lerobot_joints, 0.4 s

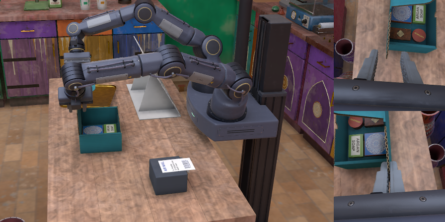R joints -10 60 -29 49 43 80 -105, 648 -102 192, -1 62 -79, 100 0 -1, 2. L joints 17 59 13 31 7 94 -99, 648 253 229, -1 -62 -79, -100 0 1, 36. Torso joints 537. Base. Camera 596 1724 923, -16 -89 -44, -99 17 2
{"right_j1.pos": -10.2, "right_j2.pos": 60.4, "right_j3.pos": -28.5, "right_j4.pos": 48.6, "right_j5.pos": 43.3, "right_j6.pos": 80.1, "right_j7.pos": -105.2, "right_grip.pos": 2, "left_j1.pos": 16.5, "left_j2.pos": 59.1, "left_j3.pos": 13.0, "left_j4.pos": 30.9, "left_j5.pos": 6.7, "left_j6.pos": 93.9, "left_j7.pos": -99.1, "left_grip.pos": 33, "t1.pos": 536.9, "forward.pos": 0.0, "left.pos": 0.0, "turn_left.pos": 0.0}

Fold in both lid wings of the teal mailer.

{"right_j1.pos": -10.1, "right_j2.pos": 60.3, "right_j3.pos": -28.6, "right_j4.pos": 48.7, "right_j5.pos": 43.2, "right_j6.pos": 80.1, "right_j7.pos": -105.3, "right_grip.pos": 0, "left_j1.pos": 16.4, "left_j2.pos": 58.9, "left_j3.pos": 13.0, "left_j4.pos": 31.5, "left_j5.pos": 6.6, "left_j6.pos": 93.4, "left_j7.pos": -99.0, "left_grip.pos": 33, "t1.pos": 536.9, "forward.pos": 0.0, "left.pos": -0.1, "turn_left.pos": 0.0}
